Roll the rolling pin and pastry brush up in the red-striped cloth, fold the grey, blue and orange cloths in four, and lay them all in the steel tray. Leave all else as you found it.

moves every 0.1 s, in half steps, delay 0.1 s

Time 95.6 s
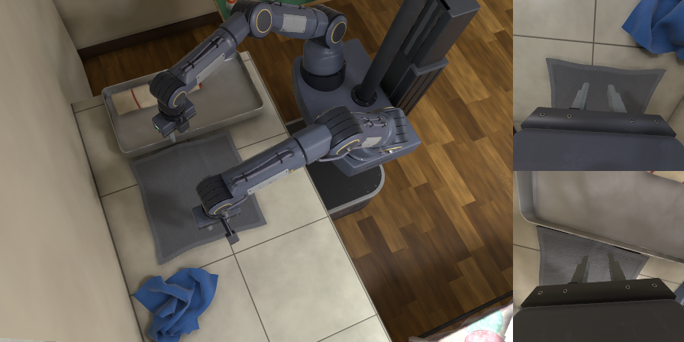C567 R463785394501600500576500565033e513729454 L492785331500600500408501461034e560717368

R512504477500532500500 L488518507
R509504485500530500500 L490518507
R507506491500530500500 L492518506
R503514497498520501500 L493520505
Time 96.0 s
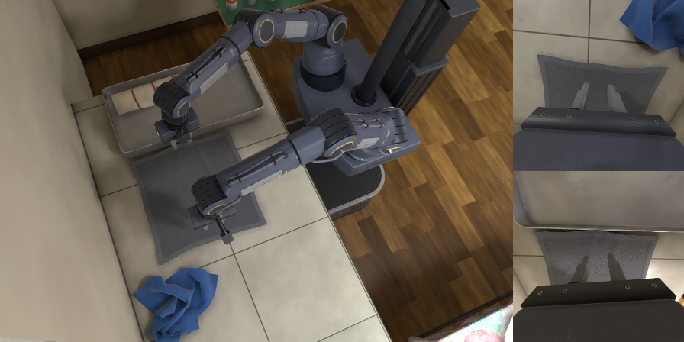C567 R465786389501600500591499542033e514731451 L489790332501600500408501461034e558719368

R503524501 L494524502
R500536504500502500500 L497530503
R501548502 L497538503
R501556502 L497540503
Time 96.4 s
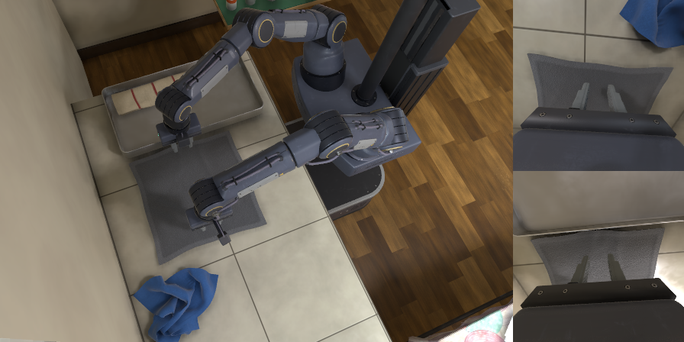C567 R465792389501600500592500538033e513732451 L488796333500600500408501461034e556721368

R501558502 L497540503
R503540501 L499526503
R503516501 L501510502
hold
